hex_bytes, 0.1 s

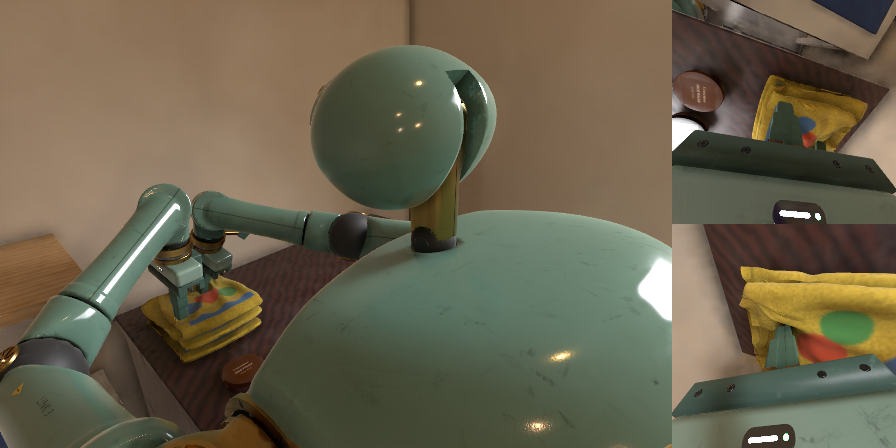R -332 416 768, -33 92 20, 78 39 -49, 0. L -313 381 612, -13 99 11, -74 -17 65, 0. Base. Camera 487, -2 35 94, 100 6 0

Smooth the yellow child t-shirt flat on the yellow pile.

8298087FF800800800FFF800800800800800800FFF800800800
